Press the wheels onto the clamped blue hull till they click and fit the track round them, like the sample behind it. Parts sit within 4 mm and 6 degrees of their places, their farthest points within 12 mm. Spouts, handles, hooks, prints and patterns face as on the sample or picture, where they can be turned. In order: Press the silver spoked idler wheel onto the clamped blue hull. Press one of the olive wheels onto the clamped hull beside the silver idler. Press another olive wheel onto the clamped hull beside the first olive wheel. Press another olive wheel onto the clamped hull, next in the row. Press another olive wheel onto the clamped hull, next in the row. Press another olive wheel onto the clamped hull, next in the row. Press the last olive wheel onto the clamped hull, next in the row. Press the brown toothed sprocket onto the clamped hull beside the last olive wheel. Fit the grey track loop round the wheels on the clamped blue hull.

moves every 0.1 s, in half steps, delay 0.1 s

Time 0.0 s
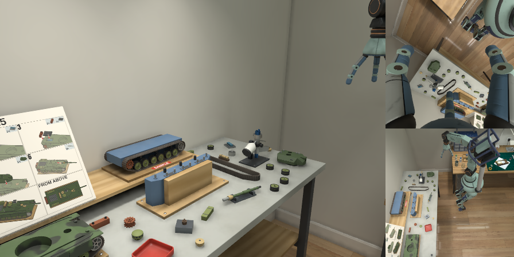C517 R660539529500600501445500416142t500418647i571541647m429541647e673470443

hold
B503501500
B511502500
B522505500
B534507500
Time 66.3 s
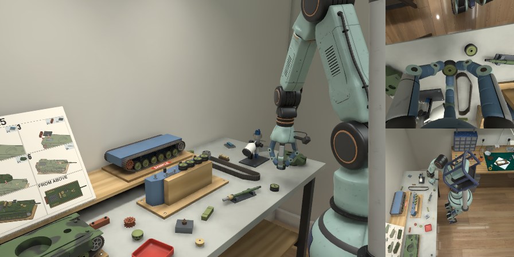C517 R578611515500600501401500484025t500480645i518510645m483510645e587479466

R407464473
R402476470499502501500
R397482468
R399482470
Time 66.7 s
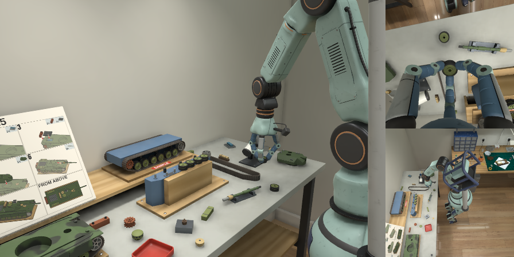C517 R555603507501600500401501486025t500480645i518510645m483510645e582476455

R399480470499502501500
R397482468
R397482468
R399482470499502501500
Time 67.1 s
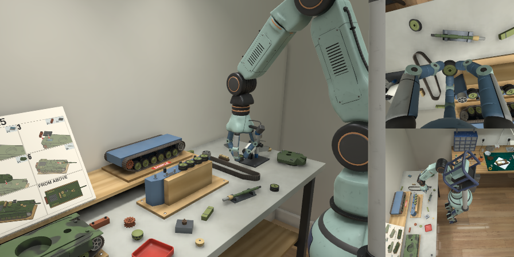C517 R533599500501600500401501487025t500480645i518510645m483510645e576477453

R397482471
R397482471
R399482470
R399482470499502501500
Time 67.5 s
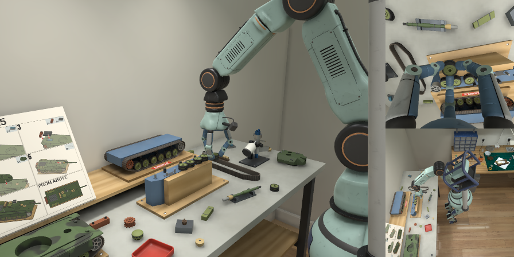C517 R514595494501600500401501488025t500480645i518510645m483510645e570479453

R397482468
R400482471
R411484474500502503500
R430488479
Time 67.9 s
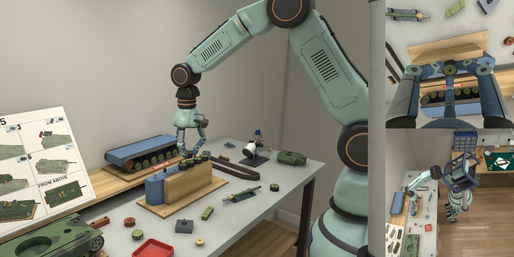C517 R490591486501600499401501489025t500480645i518510645m483510645e558486453

R456492486
R480496494
hold
R499500501
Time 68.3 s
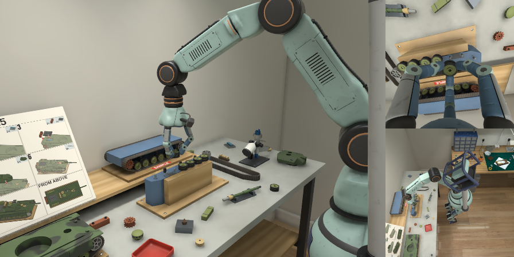C517 R484589484500600499401500490025t500480645i518510645m483510645e555487453

hold
hold
R500500500
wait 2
R500518500
R500534500499500499500
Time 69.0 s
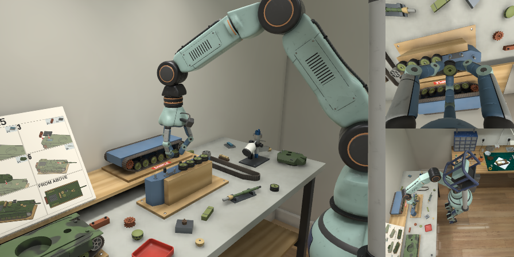C517 R484591484500600499401500490025t500480645i518510645m483510645e554488453

R500540500
R500538500
R500528500
R500522500
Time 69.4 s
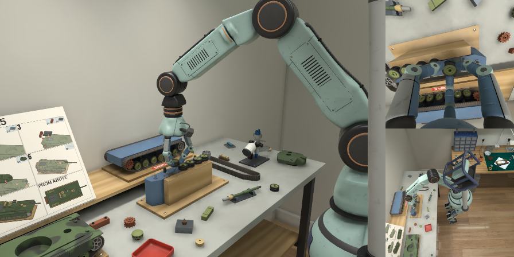C517 R483599484501600498401500490025t500480645i518510645m483510645e551491454

R500520500
R500518500
hold
R500502500
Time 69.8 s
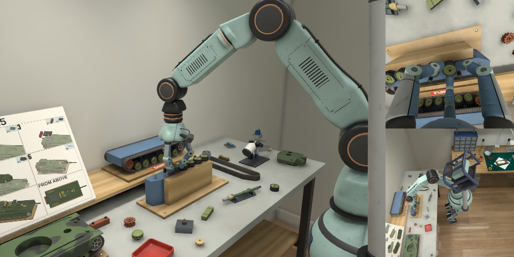C517 R483602484501600498401500490025t500480645i518510645m483510645e550492455

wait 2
R500502500t500527484i467480474m534481474
R500504500t500532479i462477466m539478466
R500506500i461477465m539478465
R500508500t500532479
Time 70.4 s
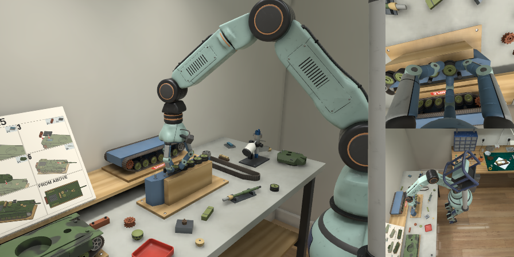C517 R483603484500600499401500490024t500480645i518510645m484510645e549492455

R500516500
R500524500i460478464
R500532500
R500540500t500532479i461478466m538477466
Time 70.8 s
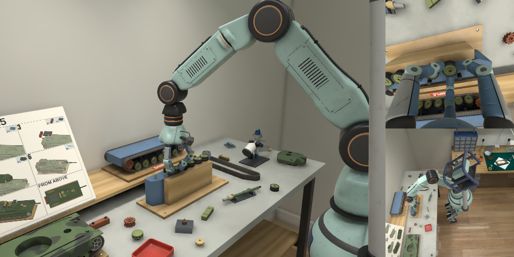C517 R483604484500600499401500490024t500481644i518510644m484510644e549493456

R500542500
hold
R500526500
R500512500
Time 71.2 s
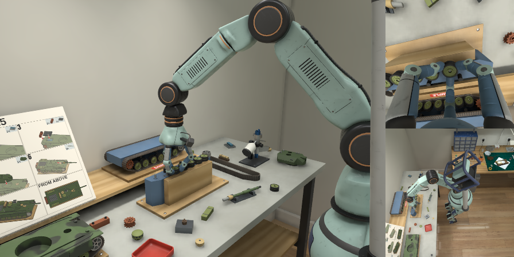C517 R483605484499600499401499490023t500480644i518510643m484510644e549493456

R500504500
R501498499
R501498499
R500498500
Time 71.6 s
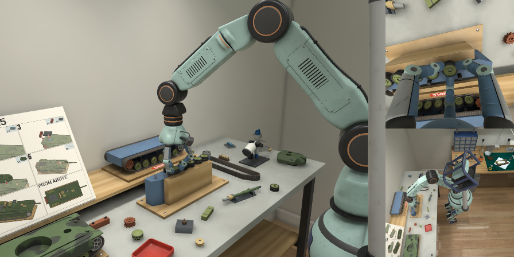C517 R483604484500600499401500490024t500480644i518510644m484510644e549493455

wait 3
R501500499t500518491i477487487m522487486
Rt500501500i499500500m501500500
Rt500498500i501501500m499501500
Rt500496500i503502500m497502500
R500502500t500496500i503501500
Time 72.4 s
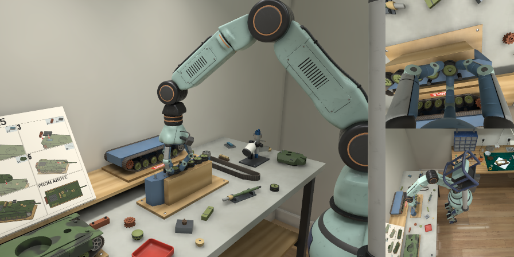C517 R483604484500600499401500490028t500478645i520511645m482511645e549492455

Rt500497500i502501500
R500498500t500499500m499500500
R500492500t500499500i502501500m497502500
R501472501t500497501i503502501m495502501
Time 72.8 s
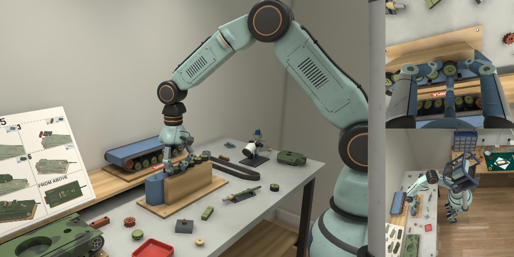C517 R483603484500600499401500490034t500475645i522512645m480513645e549492455

R510456502t500496501i503502501
R544468508500502500500i502502501m496501501
R583494514t500498501m498501501
R603512518501504499500i501501501
